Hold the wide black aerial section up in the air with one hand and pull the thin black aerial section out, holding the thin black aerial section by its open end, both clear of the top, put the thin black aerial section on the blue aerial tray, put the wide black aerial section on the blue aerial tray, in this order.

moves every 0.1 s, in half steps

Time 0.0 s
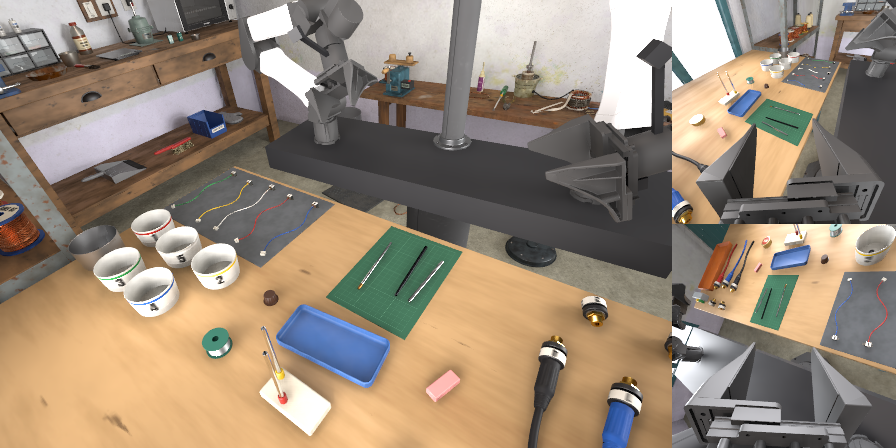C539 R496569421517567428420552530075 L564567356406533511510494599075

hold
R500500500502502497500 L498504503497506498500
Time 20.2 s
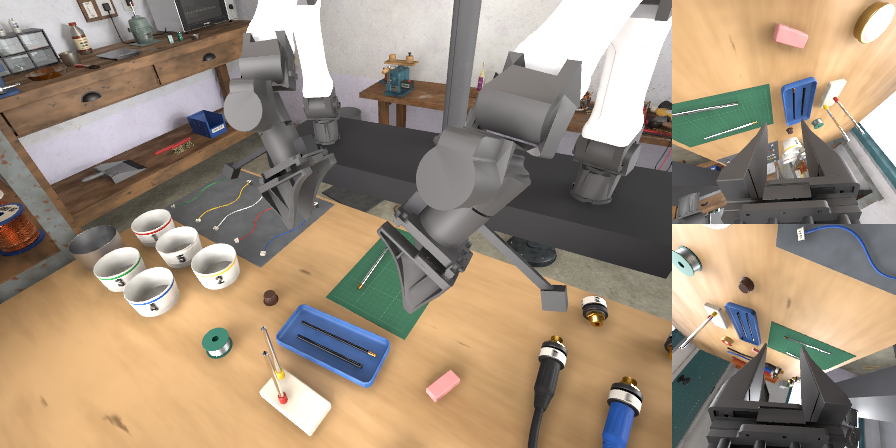C539 R477596368533581451549529582045 L518598323443582512448476418045

hold
hold
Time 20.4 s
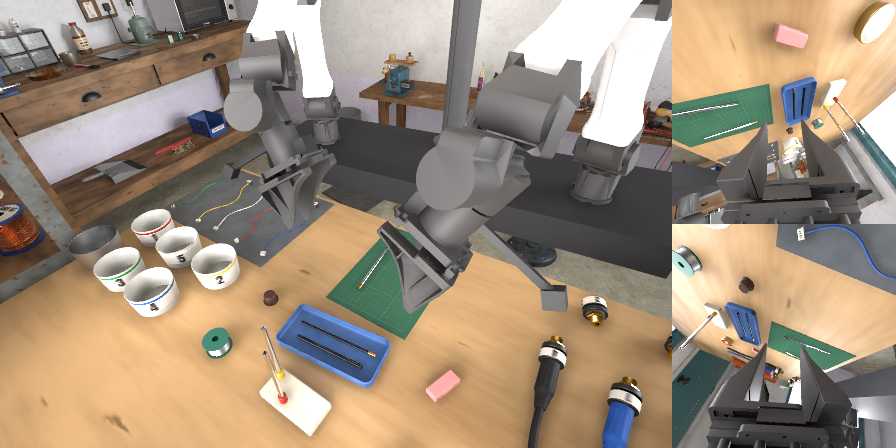C539 R477596368533581451549529582045 L518598323443582512448476418045

hold
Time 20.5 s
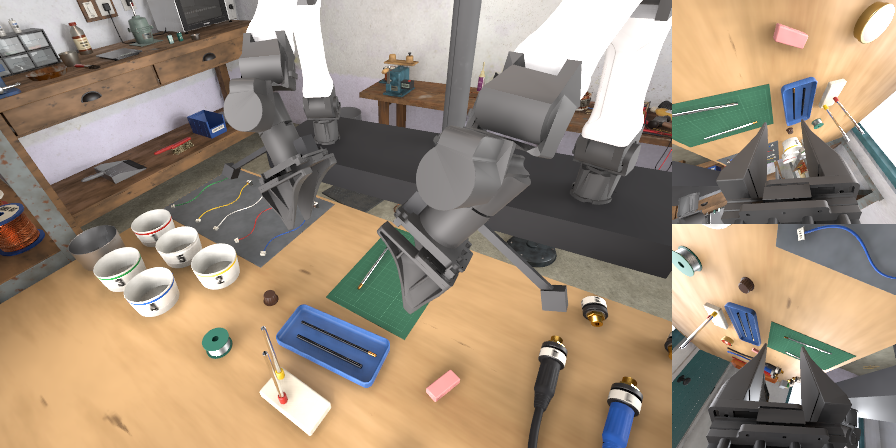C539 R477596368533581451549529582045 L518598323443582512448476418045

hold
hold
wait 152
done
